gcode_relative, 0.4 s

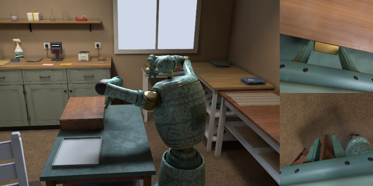R 584 -283 169, 9 -14 -99, -87 -50 -1, 30. L 551 279 94, 26 33 -91, 78 -63 -1, 64. Base. Camera -907 1364 834, 67 -67 -33, -70 -71 1

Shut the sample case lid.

T2 G91 G1 X0.2 Y-1.1 Z0.3 A0.0 B0.0 C0.0 S77.9
